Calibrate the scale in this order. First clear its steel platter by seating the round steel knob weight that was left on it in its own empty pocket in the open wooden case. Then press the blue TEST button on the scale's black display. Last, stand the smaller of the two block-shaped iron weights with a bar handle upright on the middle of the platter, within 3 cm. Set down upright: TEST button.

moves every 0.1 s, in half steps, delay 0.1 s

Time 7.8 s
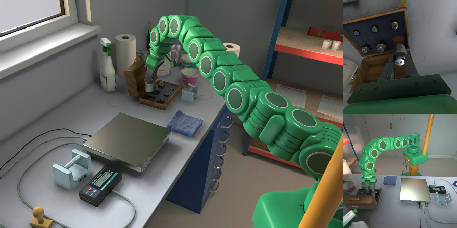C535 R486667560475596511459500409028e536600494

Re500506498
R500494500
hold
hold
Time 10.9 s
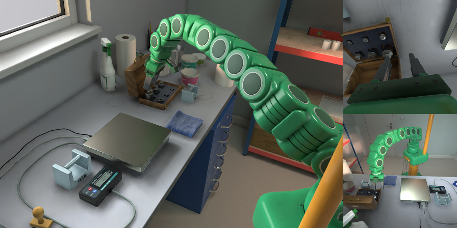C535 R486665543476596511458500409050e540587483

R475498396497502494460
R473500394495502493460
R477498396495502493460e492470453
R475500394495502491471
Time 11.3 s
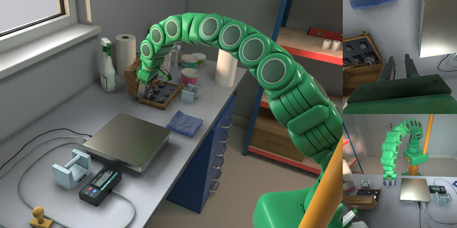C535 R481665521480598509457500409022e541576473

R473500394495502491500
R475500396495502491500
R475500394495502491500
R475500394495502491500
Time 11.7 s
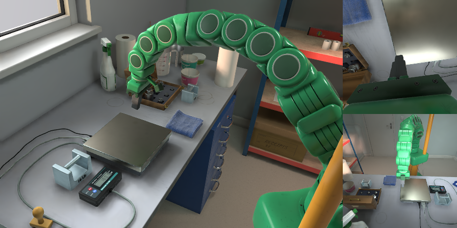C535 R475665494487599507456501410000e536569459

R473498396493502493500
R473500394493502493500
R473500396495502491500
R473500396495502491500
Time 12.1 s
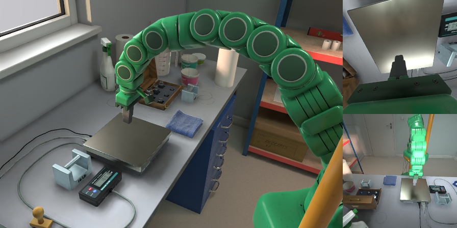C535 R469665471493600504455501411000e529566446

R473500394493502493500e467500439
R473498394495502493500
R473498394495502493500
R475500396495502493500
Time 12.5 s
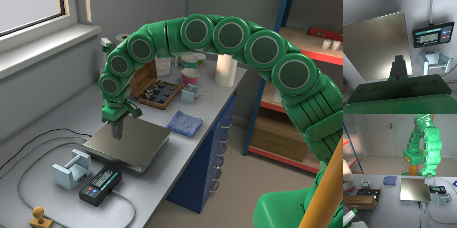C535 R464665451498600501454500411000e524565436

R473500396497500494500
R473500396497500494500
R475502400497502496500
R477516410
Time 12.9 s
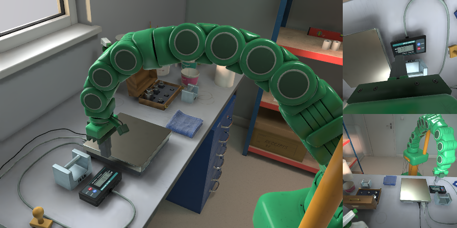C535 R459665428503600499453501412000e516565421

R481532425498500498500
R487548444
R492558465
R496550483
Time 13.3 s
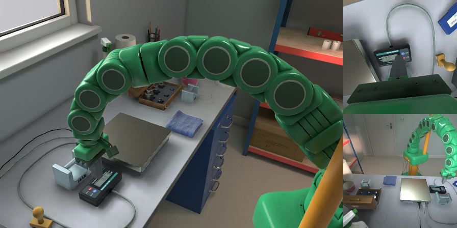C535 R455673413505600498453501412000e510569410

R497532494
R500514500
hold
hold
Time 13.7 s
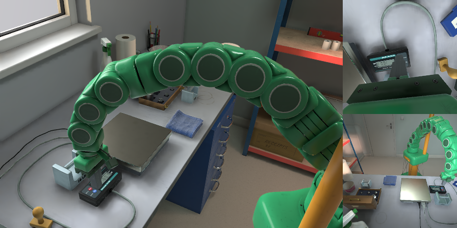C535 R455679412504600498453500412000e507574408

hold
R500510500
R500522500
R500530500
R500532500
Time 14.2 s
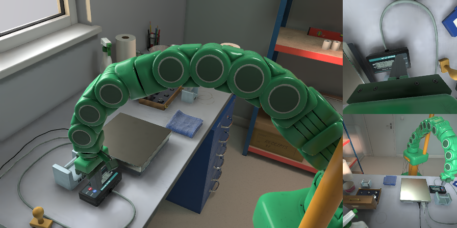C535 R455681412504600498453500412000e507575409

R500528500
R500522500
R502516500
R502516500
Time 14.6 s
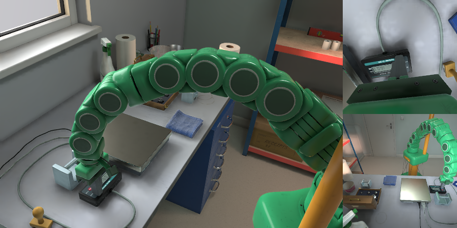C535 R454687412504600498453500412000e505579409

hold
hold
R502506500e503510504
R502492500e507502505
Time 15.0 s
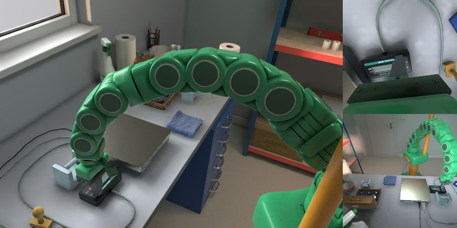C535 R454687412503600498453500412000e506579409

R502464500
R502436502500500500500
R506424513500502502500
R513422524498504504500
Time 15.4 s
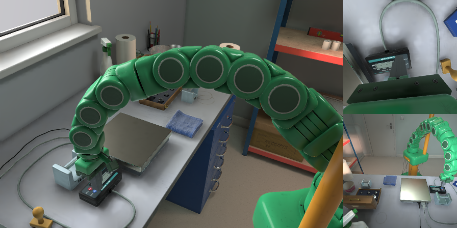C535 R455680412504600498453500412000e508575409

R523436537497508506500
R532454552497510508500
R540474566496514512500
R546486579496518516500
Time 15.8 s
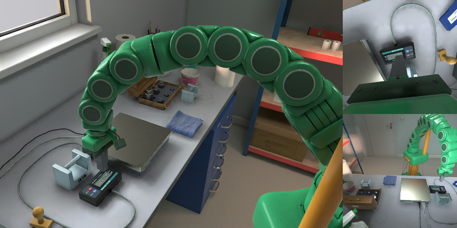C535 R459666420499600496448496414000e518564417

R549494587496520518500
R553496588493522519500e589488592
R553498590493524519500e593494593
R549498589493526521500e592496586
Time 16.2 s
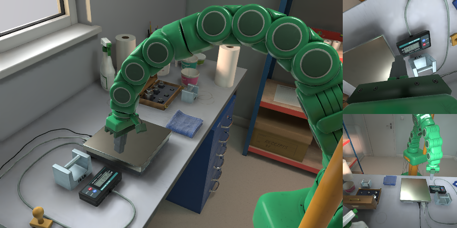C535 R471665441483598493436484425000e540559441

R549496589493526523500e595498579
R549498587495526524529e593504575
R548498585495526524500
R546496581493526523500
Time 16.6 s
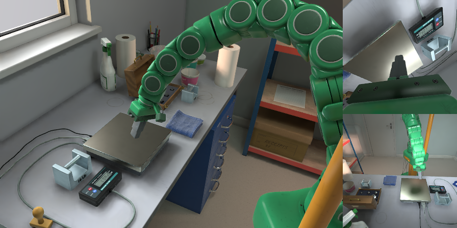C535 R481664458467594494427470438000e555559454

R546496583493528523500
R546496581493528523500
R544496580493526523500
R546498581493526523500
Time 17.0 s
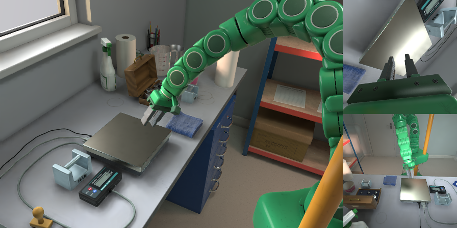C535 R490664476449586498423454455029e575562467

R544496580495526524500
R546496581495526524500
R546494585493528523500
R548496585493528523500
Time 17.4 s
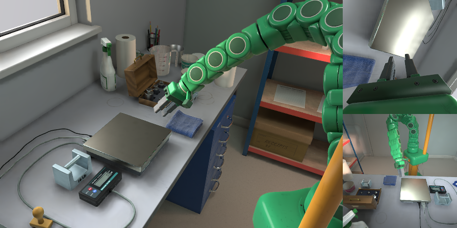C535 R502663496434575506427437475029e600572480

R548496585495528524500
R550496585495526524500
R553496590493526523500
R551496589493526523500
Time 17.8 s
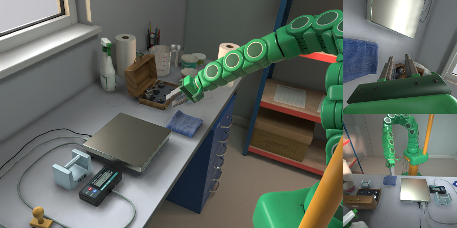C535 R512662515424562517436423493029e619584486

R541496570496520518500
R528496548499514510500
R521498537499510508500
R521498537499510508500
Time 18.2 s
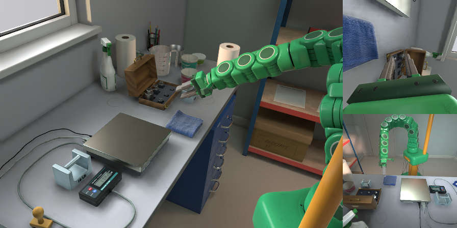C535 R520661527420555525444417503029e627591487

R521496537497510508500
R527496544497510510500
R531498554498512512500
R536498561498514512500
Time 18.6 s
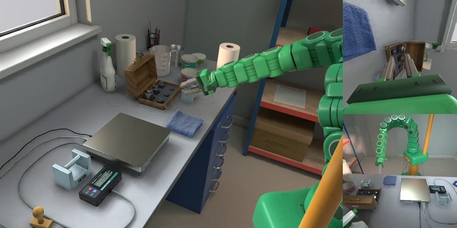C535 R526661538418549531451413509029e631593489

R543500572496514512500
R553504586496516514500e515510524
R554514584496514512500e506506533
R545524572499508508500e495502538
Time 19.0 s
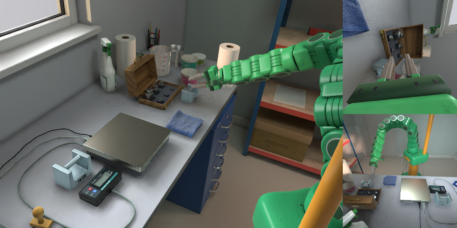C535 R534661552418543537460410516029e634594493

R537538559e489512539
R529546544500502500500e490524533
R515544522e491526523
R505534509e494520513
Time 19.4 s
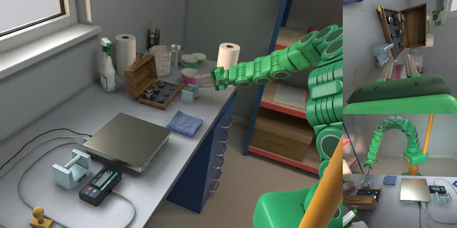C535 R542669565418541540463409518029e631597501

R502518502
hold
hold
hold
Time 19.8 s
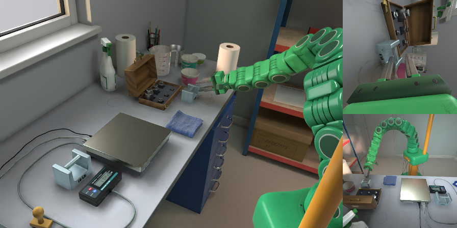C535 R543674566418541540463409518029e631599503

hold
R498500500
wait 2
R494508501
R485518506
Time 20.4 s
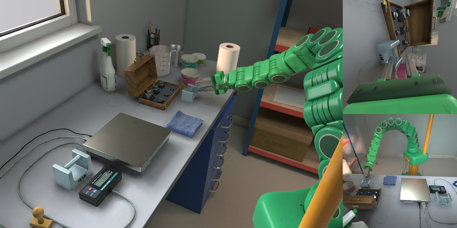C535 R543674567418541540463409518029e630600503

R474530513
R465536520
R461530521
R465520518
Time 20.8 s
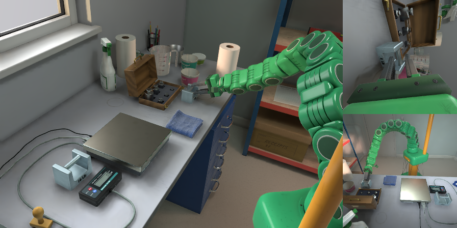C535 R537680570418541539463409518029e620606506

R474514513
R483510510
R489504505
hold
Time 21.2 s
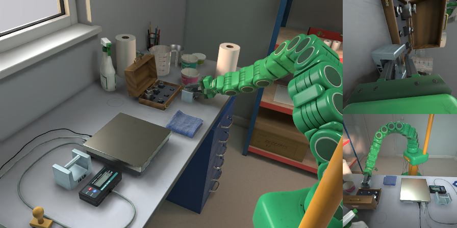C535 R531684572418541540463409518029e615608507

hold
R500498500500500500471
hold
hold
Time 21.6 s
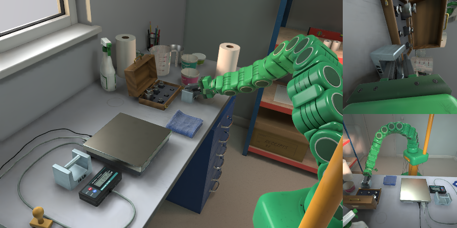C535 R531683572418541540463409518013e615608507

hold
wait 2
R500490500
R500480500
R500454500
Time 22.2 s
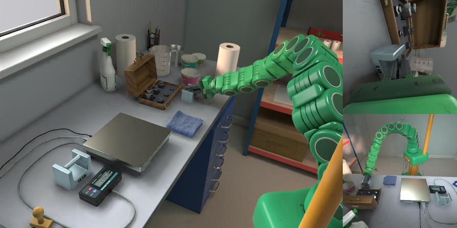C535 R531683572418541540463409518013e615608507

R502430500
R500414498502500502500
R495400491502498502500
R484404480502496502500
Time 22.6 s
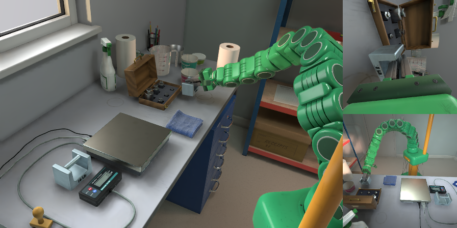C535 R530668571418542539463409519012e617595505

R468424468503494504500
R452452453501494504500
R441464442501494504500
R434478431501492504500
